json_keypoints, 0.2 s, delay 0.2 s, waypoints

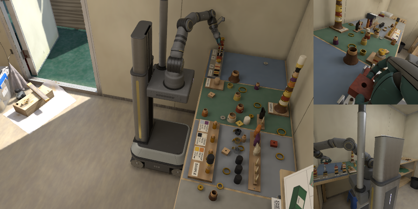R 320 388 159, 47 9 -88, 9 -99 -5, 20, tips 14 17 91, 14 61 92, 6 37 54. Base. Camera 312 -1491 1318, -17 69 -70, 97 25 1
{"arm": {"points": [263.8, 377.5, 264.0, 318.8, 407.7, 159.8, 322.2, 368.2, 157.8], "thumb": [13.7, 16.8, 90.5], "index": [14.2, 61.2, 91.8], "middle": [5.7, 37.1, 53.9]}, "base": [0.0, 0.0, 0.000]}

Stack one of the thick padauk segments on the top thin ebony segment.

{"arm": {"points": [271.3, 394.5, 257.6, 327.1, 416.5, 152.9, 329.0, 391.2, 151.6], "thumb": [13.7, 18.8, 89.5], "index": [14.8, 56.9, 90.5], "middle": [5.7, 37.1, 54.0]}, "base": [0.0, 0.6, 0.000]}
